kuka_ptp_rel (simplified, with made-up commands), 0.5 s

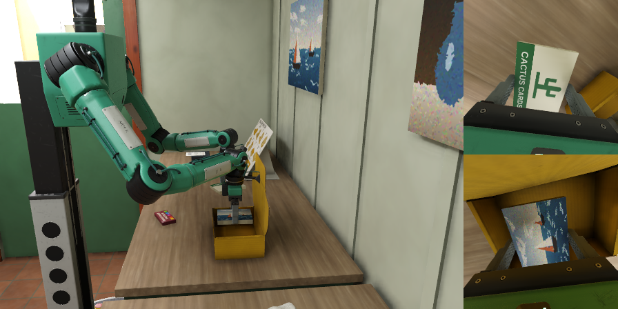R joints 34 25 -56 87 42 -90 49, 550 -139 98, -1 0 -100, -4 -100 0, 92. L joints 23 11 -35 89 22 -101 60, 547 114 117, 0 0 -100, 42 -91 0, 88. Torso joints 870. Base. Camera 434 -1350 668, 9 96 -27, 100 -9 -1

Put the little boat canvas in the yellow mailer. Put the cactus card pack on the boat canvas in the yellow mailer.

R: PTP_REL {A1 -1.65, A2 -3.73, A3 -1.63, A4 -11.57, A5 -2.56, A6 8.91, A7 -5.44}
R: GRIP(91.3)
L: GRIP(83.7)
